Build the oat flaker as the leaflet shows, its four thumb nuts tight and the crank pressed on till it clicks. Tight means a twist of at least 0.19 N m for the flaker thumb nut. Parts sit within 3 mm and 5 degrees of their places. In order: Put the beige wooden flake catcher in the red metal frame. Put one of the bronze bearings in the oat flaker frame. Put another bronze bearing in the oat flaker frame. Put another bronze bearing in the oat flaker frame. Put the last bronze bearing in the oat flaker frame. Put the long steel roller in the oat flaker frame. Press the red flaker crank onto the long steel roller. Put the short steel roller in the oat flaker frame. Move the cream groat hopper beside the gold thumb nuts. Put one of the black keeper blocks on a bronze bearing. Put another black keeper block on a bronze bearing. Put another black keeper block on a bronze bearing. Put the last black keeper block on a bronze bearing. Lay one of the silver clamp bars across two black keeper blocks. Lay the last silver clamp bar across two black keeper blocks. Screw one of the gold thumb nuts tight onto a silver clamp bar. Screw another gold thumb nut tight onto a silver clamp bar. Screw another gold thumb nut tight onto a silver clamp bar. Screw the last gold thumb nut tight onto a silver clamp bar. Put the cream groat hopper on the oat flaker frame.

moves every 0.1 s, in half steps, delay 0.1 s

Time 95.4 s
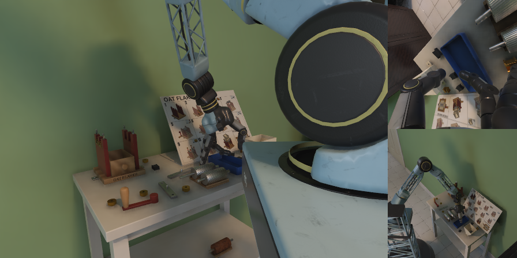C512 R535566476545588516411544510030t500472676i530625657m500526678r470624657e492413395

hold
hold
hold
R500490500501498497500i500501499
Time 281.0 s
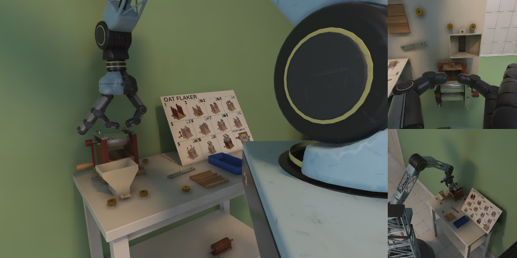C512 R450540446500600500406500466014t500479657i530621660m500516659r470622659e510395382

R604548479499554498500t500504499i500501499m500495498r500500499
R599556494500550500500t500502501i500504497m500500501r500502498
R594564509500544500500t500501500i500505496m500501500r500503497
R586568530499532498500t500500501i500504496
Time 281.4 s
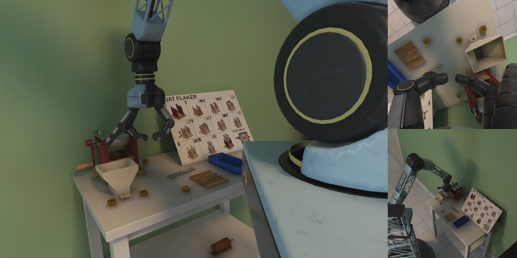C512 R472552444500600500400500504013t500480658i530623658m500516659r470621660e513394382

R573568552499518498500
R555566565500508500500i500501499r500504496
R537560573i500504496
R520548565
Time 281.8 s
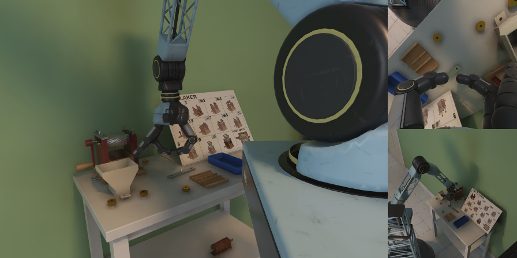C512 R485566457500600499401500513015t500480658i530622659m500518660r470622660e515403397

R507536550i500503497
R501520529i500504497
R499508514
Ri500502498
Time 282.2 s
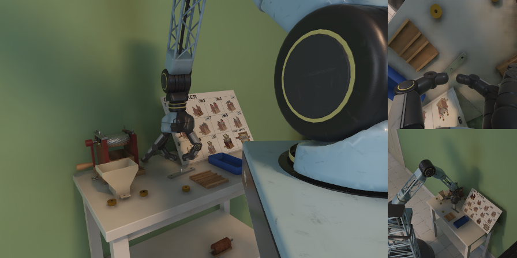C512 R486572465500600499401501513015t500480658i530624657m500518660r470622660e514409403

hold
R500498500
R501500502
hold
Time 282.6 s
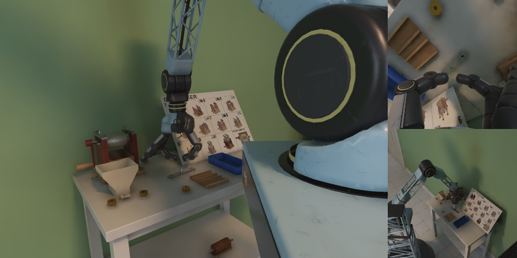C512 R486572465500600500401500513015t500480658i530625657m500518660r470622660e514409403

hold
hold
R502514499
R503530498
R503534498
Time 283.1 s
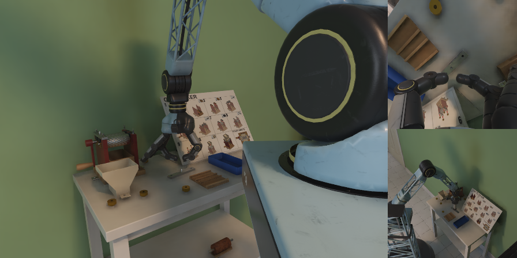C512 R486574465500600500401500513015t500480658i530625657m500518660r470622660e513411405

R502530499
R500522500
R499514498t500502500m500499501r500503497
R499508498t500505500m500496501
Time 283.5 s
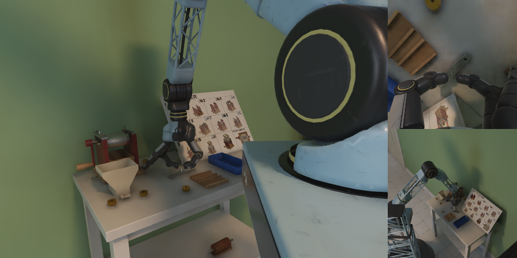C512 R486580465500600500401501513015t500480658i530625657m500518660r470622660e512414408

R500504500m500495500
Rt500505500m500495500
Rt500504500m500494500
Rt500504500m500495500
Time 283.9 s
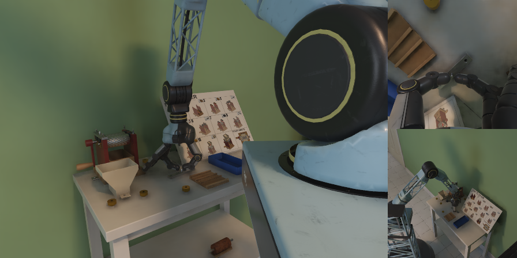C512 R486581465500600500401500512005t500485658i530625657m500513660r470621660e512414408

Rt500504500m500495500
Rt500504500m500496500
Rt500500499m500498499
Rt500502498i500497503m500495497r500502498
Rt500504496i500493506m500492494r500498502
